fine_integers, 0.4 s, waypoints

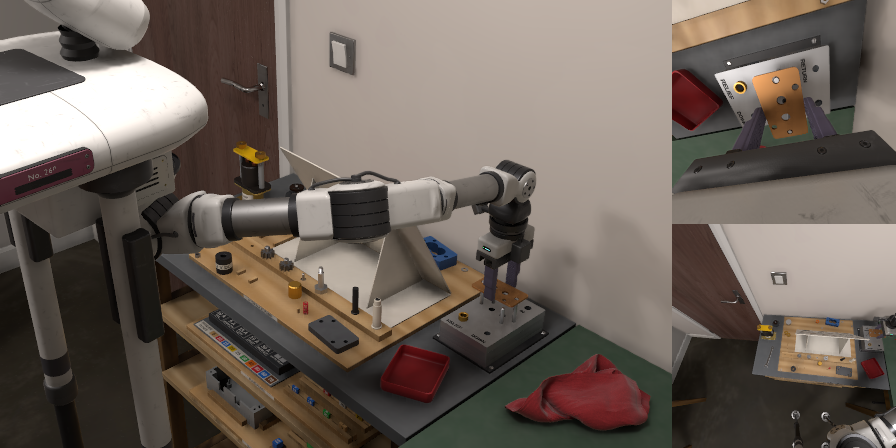R 776 -352 114, 0 0 -100, 100 -7 0, 54. Base. Camera -409 -1055 1018, 63 60 -50, 69 -72 0
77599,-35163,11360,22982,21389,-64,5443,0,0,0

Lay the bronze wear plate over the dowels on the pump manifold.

77599,-35168,10381,22979,21387,-52,4444,10,-7,3
